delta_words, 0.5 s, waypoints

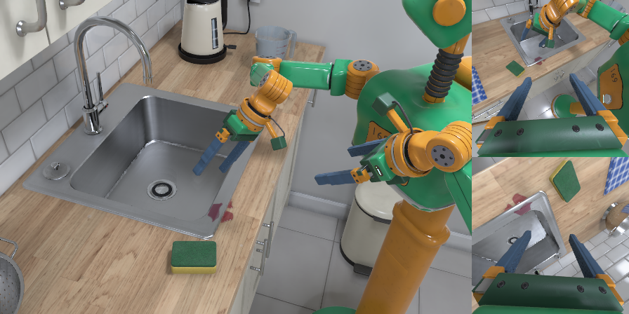R -19 670 752, -52 84 -13, -60 -47 -64, 80. L 205 519 603, -42 68 60, 72 -15 68, 80. Camera 997, 3 65 76, 100 -5 0

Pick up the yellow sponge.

R left 15 down 47 near 73 tipaway 18 ccw 24 tipleft 1 L near 1 tipaway 0
